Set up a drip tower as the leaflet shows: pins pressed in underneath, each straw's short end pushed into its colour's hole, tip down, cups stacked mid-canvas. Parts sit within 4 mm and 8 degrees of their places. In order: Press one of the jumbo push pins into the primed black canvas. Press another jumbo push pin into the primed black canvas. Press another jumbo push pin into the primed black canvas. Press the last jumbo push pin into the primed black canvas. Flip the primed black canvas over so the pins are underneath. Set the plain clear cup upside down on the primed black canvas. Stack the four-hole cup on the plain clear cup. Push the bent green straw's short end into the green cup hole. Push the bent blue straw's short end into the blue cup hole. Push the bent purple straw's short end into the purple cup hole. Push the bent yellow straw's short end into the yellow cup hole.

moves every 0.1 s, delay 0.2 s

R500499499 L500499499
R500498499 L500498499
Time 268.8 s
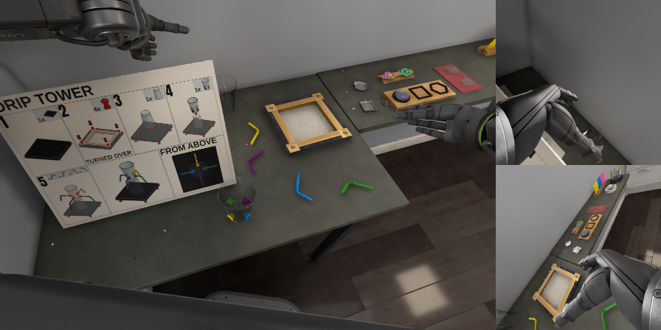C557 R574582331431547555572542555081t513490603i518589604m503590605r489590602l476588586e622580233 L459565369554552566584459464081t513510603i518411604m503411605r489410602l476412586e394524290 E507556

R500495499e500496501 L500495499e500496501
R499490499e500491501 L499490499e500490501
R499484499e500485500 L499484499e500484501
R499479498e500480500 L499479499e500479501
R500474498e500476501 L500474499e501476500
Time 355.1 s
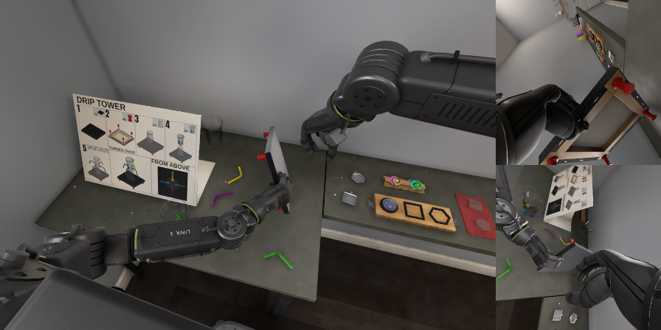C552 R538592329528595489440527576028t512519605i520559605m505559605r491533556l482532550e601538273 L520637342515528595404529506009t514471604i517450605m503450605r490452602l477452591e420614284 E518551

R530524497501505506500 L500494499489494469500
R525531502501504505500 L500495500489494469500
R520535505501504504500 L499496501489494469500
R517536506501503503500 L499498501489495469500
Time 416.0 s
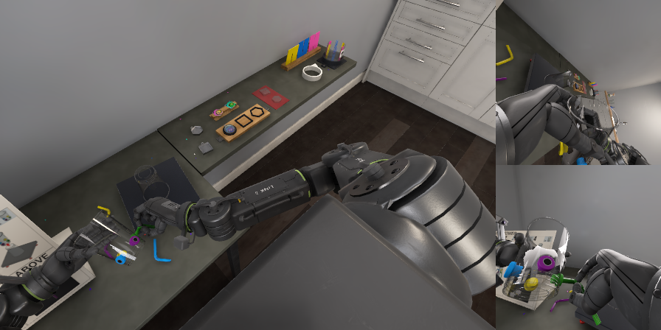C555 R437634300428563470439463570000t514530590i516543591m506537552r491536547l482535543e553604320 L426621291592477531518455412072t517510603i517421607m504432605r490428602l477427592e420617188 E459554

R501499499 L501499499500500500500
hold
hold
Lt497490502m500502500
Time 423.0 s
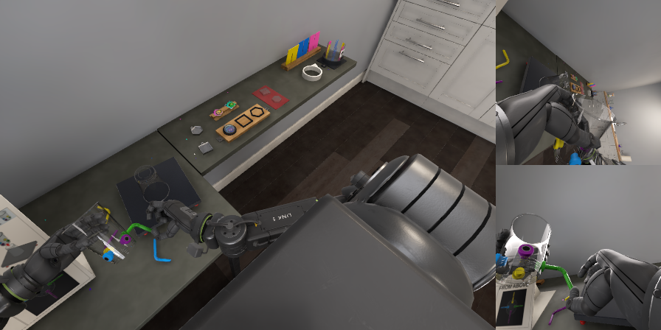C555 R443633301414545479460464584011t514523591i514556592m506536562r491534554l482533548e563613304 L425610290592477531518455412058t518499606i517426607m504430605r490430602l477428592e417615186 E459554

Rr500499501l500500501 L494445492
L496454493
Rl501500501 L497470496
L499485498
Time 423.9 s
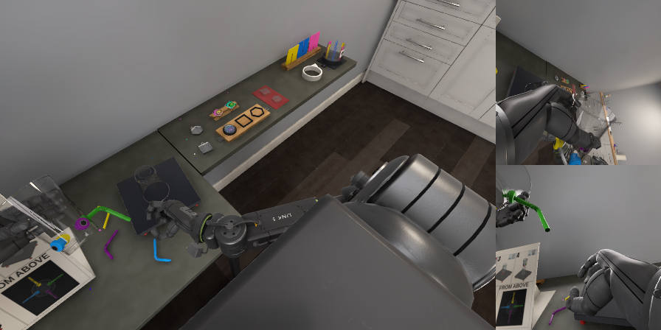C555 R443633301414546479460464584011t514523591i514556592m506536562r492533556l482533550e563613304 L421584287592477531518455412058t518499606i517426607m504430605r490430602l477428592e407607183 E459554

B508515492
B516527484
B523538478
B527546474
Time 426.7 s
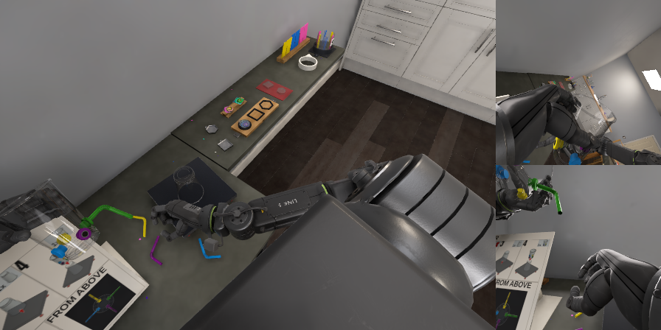C555 R447637300425557466437453562009t514524590i515555592m506536562r492533556l482533550e566607311 L425581284599484506503482402058t517499606i517426607m503430606r490430602l477428592e408609190 E459554

R512511496517474494500 L513497491524518512500e485486516
R513512497518475494500 L513500490524517512500t498462496e485485515
R513512496518475493500 L513502489524517512500e485484514
R512512497517475493500 L514505489524518512500e480478512
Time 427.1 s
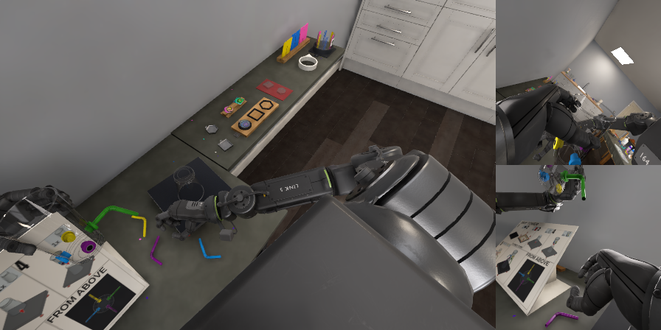C555 R452642298442570459419449528009t514524591i514555592m506536562r492533556l482533550e567602316 L430580281598501482482512402058t517499606i517426607m503430606r490430602l477428592e403606197 E459554

R512511496517475493500 L515507488525518513500e474468509
R512511496517475493500 L515509487525518513500e470459508
R512511496518475493500t500499500 L515511486524517513500e471455508
R512511495518475493500 L515514486524517512500e475455510
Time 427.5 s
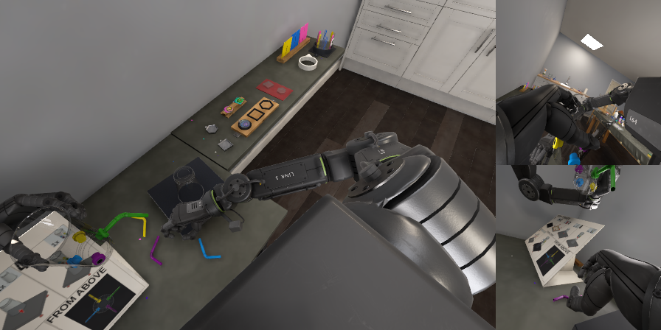C555 R457647297461583460412454491009t514524591i514555592m506536562r492533556l482533550e564598322 L434582276590524465458535416058t516499606i517426607m503430606r490430602l477428592e396598201 E459554

R512511495517475493500 L516516486524517512500e480459512
R512512495517475493500 L517520487524518512500t501461496e486466514
R512512495517475494500 L519524487525518513500e492477515
R513512495517475494500 L521530488525518513500e498490514
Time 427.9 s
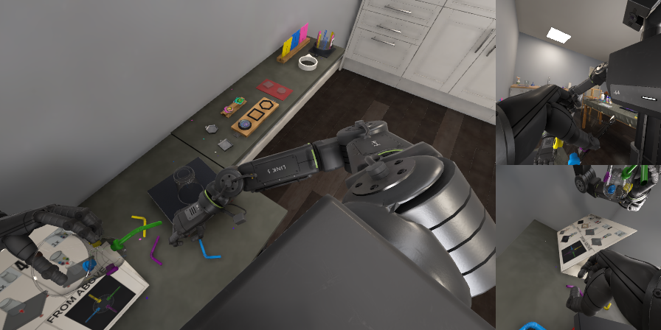C555 R462652296479593470417467455009t514524591i514555592m506536562r492533556l482533550e559595327 L440588271577548457436549440058t516499606i517426607m503430606r490430602l477428592e387583204 E459554

R513513494518475493500 L523537489525517513500e500495514
R513516493518475493500 L525543490524517512500e502499515
R512521494516476494500 L525547491523517512500e502498516
R508526496511483495500 L522543492519514510500e502499514
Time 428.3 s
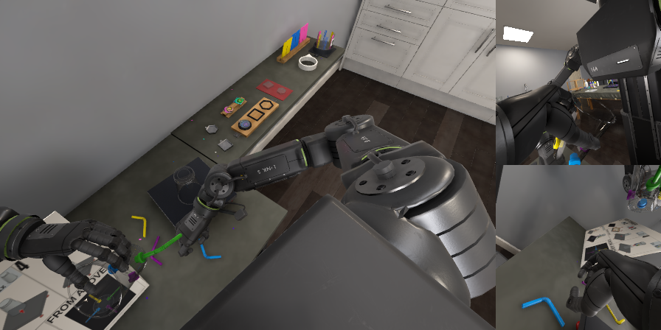C555 R467657295493599487433486427009t514524591i514555592m506536562r492533556l482533550e553594329 L446601268558571461419551471058t516499606i517426607m503430606r490430602l477428592e385577208 E459554

R505527497507491497500 L518534494515511508500
R502520498 L510520496510506505500
R501510498501499500500 L505509497505503502500
L502502498
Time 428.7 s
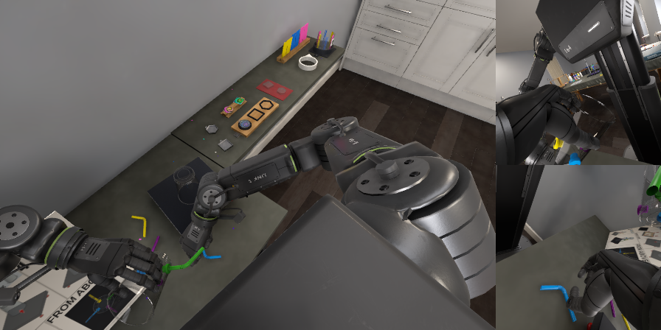C555 R470666294500600500448500414009t514524591i514555592m506536562r492533556l482533550e547595329 L453616266543585470411545497058t516499606i517426607m503430606r490430602l477428592e386577213 E459554

hold
hold
R501508500
R501517501
R502520500
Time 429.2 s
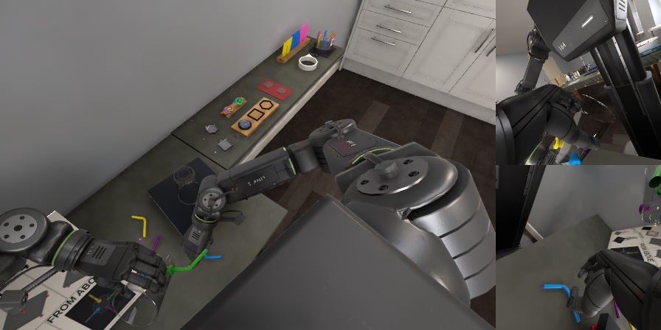C555 R469668294500600500449500414009t514524591i514555592m506536562r492533556l482533550e546597329 L454617265542586471410544499058t516499606i517426607m503430606r490430602l477428592e386578214 E459554

R501517500
R501513499
R501511499
R501507499 Lt502461496
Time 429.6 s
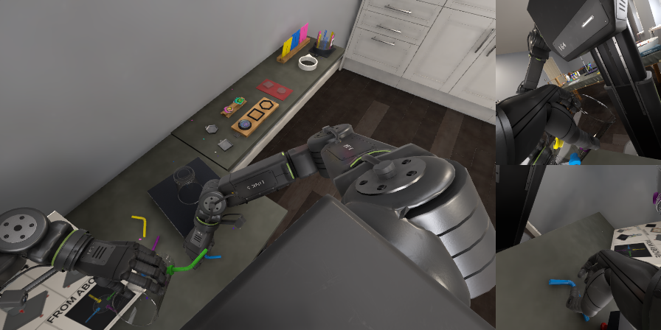C555 R470674294500600500449500414009t514524591i514555592m506536562r492533556l482533550e545599327 L454617265542586471410544499058t516499606i517426607m503430606r490430602l477428592e386578214 E459554

hold
hold
Rt500505500i500496501
hold
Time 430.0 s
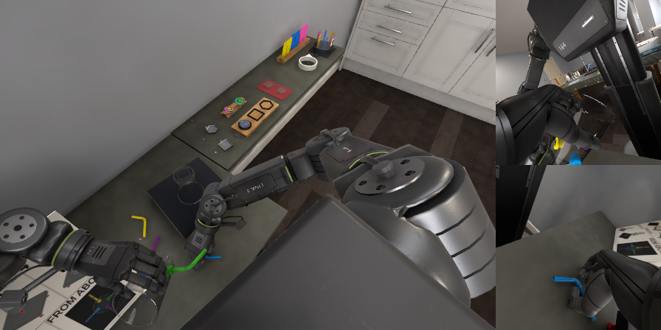C555 R470676294500600500449500414009t514524590i515554591m506536562r492533556l482533550e545600326 L454617265542586472410544499058t518499606i517426607m503430606r490430602l477428592e386578214 E459554

Ri500496501
R501501500i500495500
Rt500501500
Rt500501500i500496501
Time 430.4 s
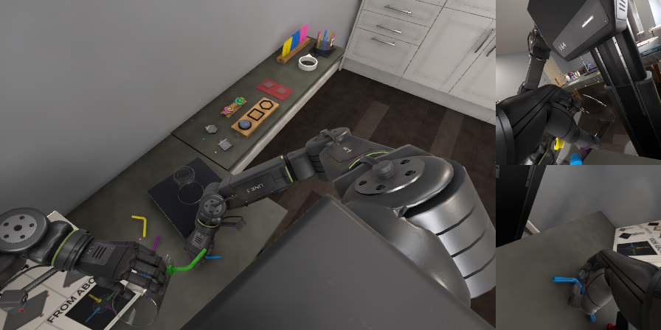C555 R470676294500600500449500414003t514528590i515551591m506536562r492533556l482533550e545600326 L454617265542586472410544499058t518499606i517426607m503430606r490430602l477428592e386578214 E459554

Rt500503500i500496501 Lt499461495m500517496
Rt500503500i500496500
Rt500500499i500499500
Rt501506497i501495497m500500499r500500499l500500499
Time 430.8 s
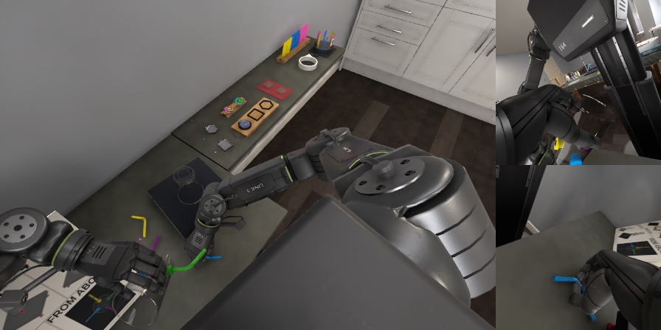C555 R470676294500600500449500414000t514529590i516547591m506536562r492533556l482533550e545600326 L454617265542586472410544499058t518499606i517426607m503430606r490430602l477428592e386578214 E459554

Rt502512493i502490493m500500497r500500497l500500498
Rt502516491i503486491
Rt502514492m500500497l501500498
Rt502514492i503485490m500500497r500500498l501500498 Lt498462495m501517496
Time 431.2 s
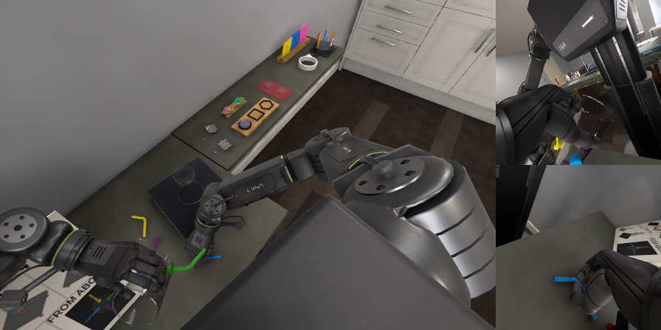C555 R470676294500600500449500414000t515531589i516545591m506536561r492533555l482533549e545600326 L454617265542586471410544499058t518499606i517426607m503430606r490430602l477428592e386578214 E459554

Rr500500498
Rm500500497r500500498l500500498
Rr500500498l500500498
hold
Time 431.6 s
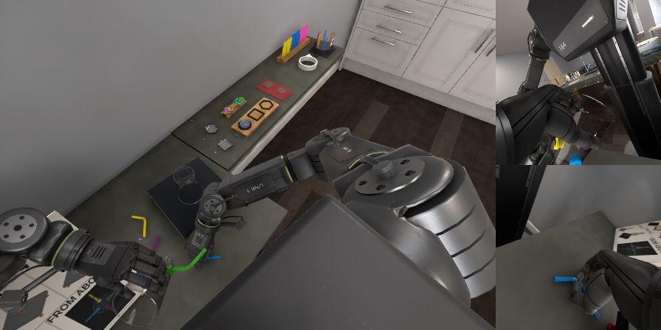C555 R470676294500600500449500414000t515532589i516545591m506536557r492533552l483533547e545600326 L454617265542586472410544499058t517499606i517426607m503430606r490430602l477428592e386578214 E459554

Rm500500498r500500498l500501498
hold
R500497500 L503502501502500500500
R500491500m500501499r500501499l500501499 L508506503504500501500
R499481499 L514511505507500501500
R498469499499501499500 L519515506510500501500
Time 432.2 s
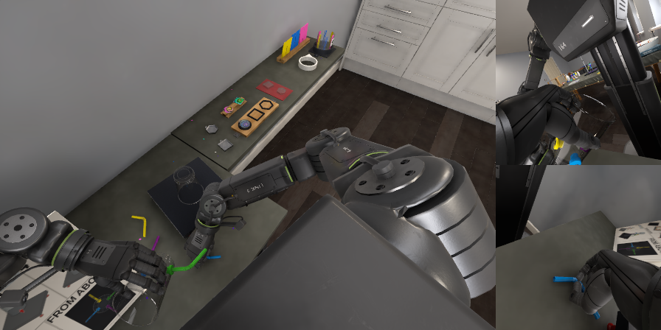C555 R470676294500600500449500414000t514532589i516545591m506536554r492533549l482534544e545600326 L454617266542586472410544499058t517499606i517426607m503430606r490430602l477428592e386578214 E459554

R488462497497503498500 L521518506512499500500
R473459495493505495500r500501499 L523519507513499500500
R458459492489507493500 L522519508513499500500
R451460492487508492500 L521519508513499501500
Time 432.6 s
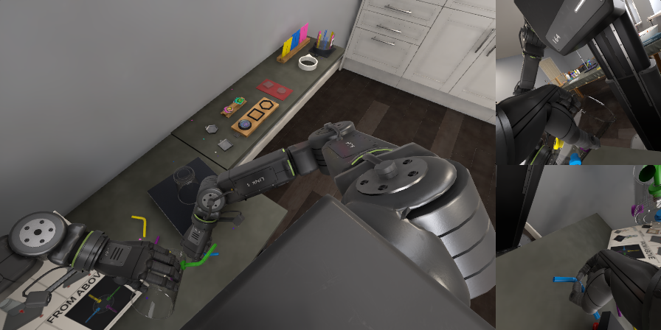C555 R468667294501600499448499415000t514532589i516545591m506537553r492534548l482535543e545597328 L460623268541589481410543504058t517499606i517426607m503430606r490430602l477428592e388581215 E459554

R454463491487508492500 L520518507512499501500
R463466491488508493500 L519516506510500501500
R482472492491507495500t502514492r499501499 L517513505509500500500e506508505
R505481494 L514510504508500500500
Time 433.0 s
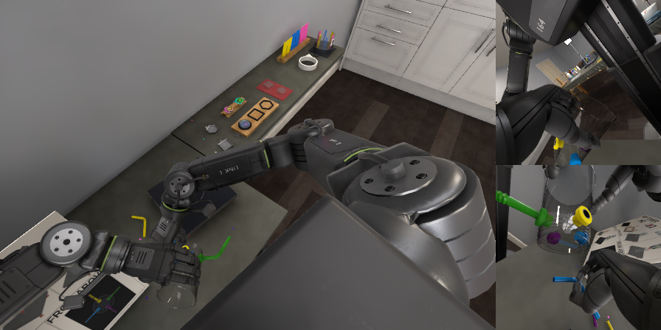C555 R453653291509598484440493420000t514532589i516545591m506537553r492535547l482535543e532596330 L467630272541591495409541509058t517499606i517426607m503430606r490430602l477428592e391586217 E459554

R517490496 L510507503
L506504501503500500500
hold
hold
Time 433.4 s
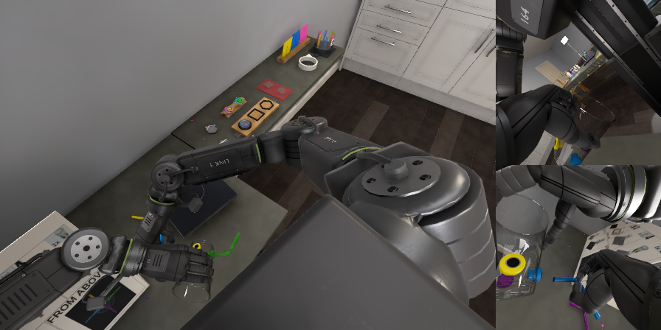C555 R451645289512596476435490425000t514532589i516545591m506537553r491536547l482535543e531595331 L472634274541591504409540513058t517499606i517426607m503430606r490430602l477428592e393589218 E459554

hold
R501500499
hold
hold
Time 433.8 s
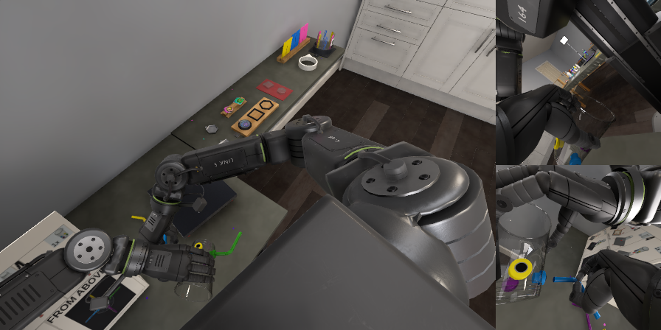C555 R452645289512596476435489425000t514532589i516545591m506537553r491536547l482535543e532595331 L473635274541591505409540514058t517499606i517426607m503430606r490430602l477428592e394590218 E459554

R501500499 Lt498461495
R501500499
hold
hold
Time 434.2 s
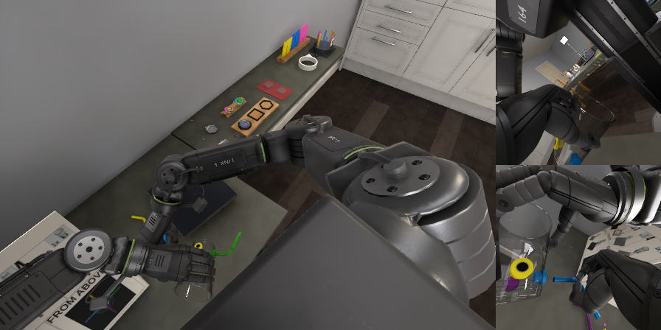C555 R452645289512596476435489425000t514532589i516545591m506537553r491536547l482535543e532595331 L473634274541591505409540514058t517499606i517426607m503430606r490430602l477428592e393589218 E459554

R504500498492500498500
R506500498486500497500
R508500498485501498500
R509499498489501499500
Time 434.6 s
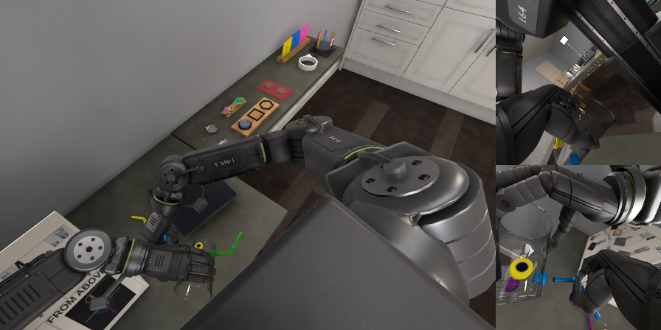C555 R453645288513596474435488425000t514532589i516545591m506537553r491536547l482535543e533595330 L473634274541591505409540514058t516499606i517426607m503430606r490430602l477428592e393589218 E459554

R510499498494500499500t503514493i504485488
R510498498
R509498499499500500500
R509498499
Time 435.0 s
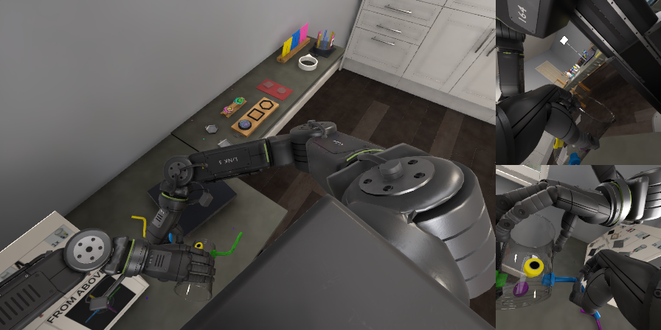C555 R456645287515590460434479428000t514532589i516545591m506537553r491536547l482535543e535597329 L473634274541591505409540514058t516499606i517426607m503430606r490430602l477428592e393589218 E459554

R509499499 Lt501461496
R510498498
R511498498
R510498498
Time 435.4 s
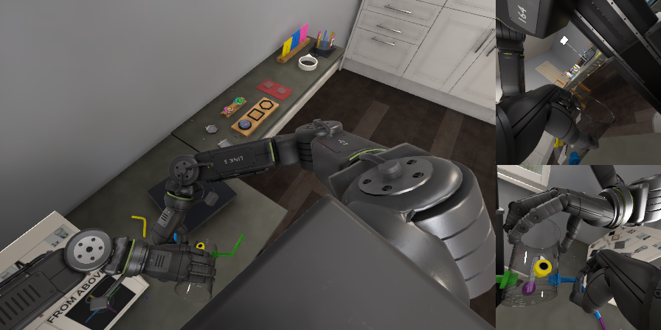C555 R459645288514590459434478428000t514532590i516545591m506537553r491536547l482535543e538597329 L473634274541591505410540514058t514498606i517426607m504429606r490430602l477428592e393590218 E459554

R508499498 Lt504463495i498525499m500522495r500499500
Lt505463494i498525498r500505499
hold
hold
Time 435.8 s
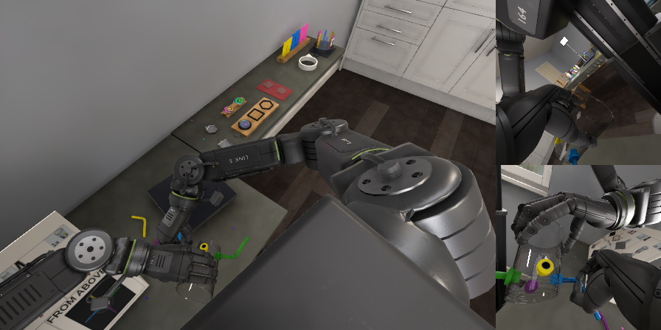C555 R461644288514590459434478429000t514532590i516545591m506537553r491536547l482535543e540596330 L473634274542591504410541514058t513495606i518423606m504426606r490429602l477428592e393590218 E459554

R500500498 L497501501500498501500
R496500498 Lt506463494i498526498m500524494r500504500
R493501498
R492501498 Lt506463494r500502500
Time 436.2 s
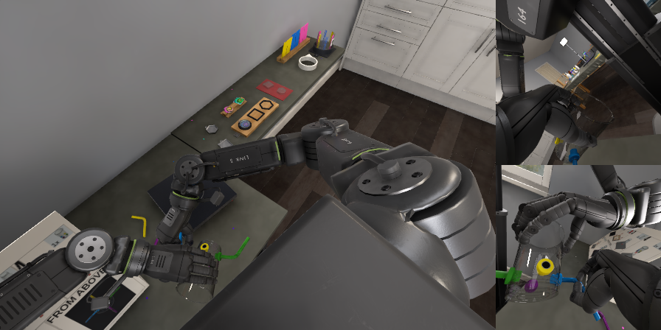C555 R461644288514590459434478429000t514532590i516545591m506537553r491536547l482535543e541596330 L473634274542591504410541515058t514495606i518423606m504426606r489430602l477428592e394590218 E459554

L499500500r500499500
Lm500522495r500497500
hold
Lt504463495i500523499m500520496r501504500
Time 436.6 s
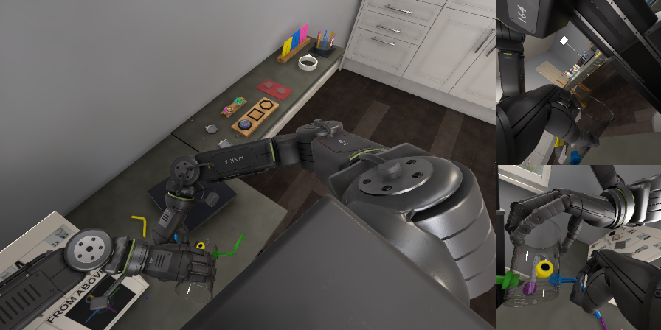C555 R459645287515590459434478428000t514532590i516545591m506537553r491536547l482535543e538597329 L473634274541591505409540514058t517496606i516424606m504428606r489432602l477428592e394590218 E459554

hold
hold
Lt501481499i500512500m501510498r500501500
Lt499500500i499500500m501500500r500498500
Lt500501500i500499500m500499500r500497500l500499500
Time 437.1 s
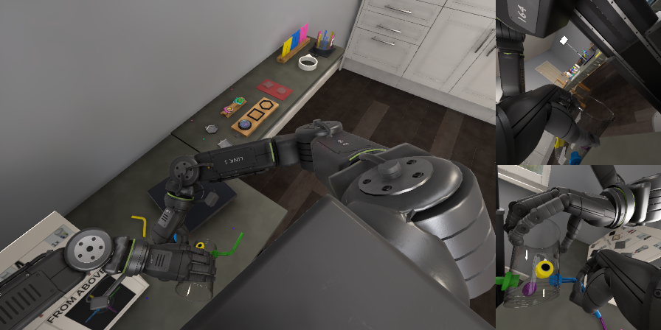C555 R459645287515590459434478428000t514532590i516545591m506537553r491536547l482535543e538597329 L473634274541591505409540514058t517497606i516425606m503428606r490432602l477428592e393590218 E459554

R500499499 Li500498500m499498500r500496500l501500500
Lt501500501i500499501m499499500r500496500l500498500
Lt501500501i500498501m500498500r500496500l500497499
Lt499510497i500491498m500488499r500488500l499489496
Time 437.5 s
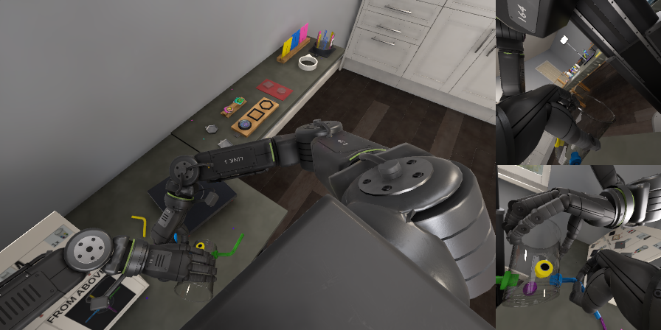C555 R459645287515590459434478428000t514532590i516545591m506537553r491536547l482535543e538597329 L473635274541591505409540513065t517501606i516421606m503425606r490429602l478427592e393589218 E459554

Lt497517493i501486495m501481498r500483499l499485492
Lt496516493i501488496m500485498r500485499
Lt497507496i501495497r500490498l499491495
Lt498499500i501499499m500499499r500495499
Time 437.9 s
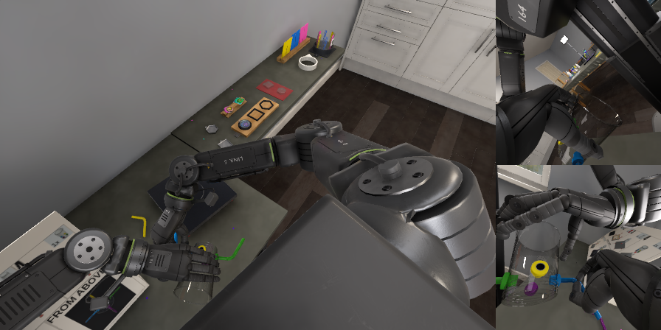C555 R458645287515590459434478428000t515532590i516545591m506537553r491536547l482535543e538597329 L473634274541591505409540513081t515513602i516411604m503411605r490414602l477415588e393589218 E459554

Lt499496502
hold
Lt500499501
hold
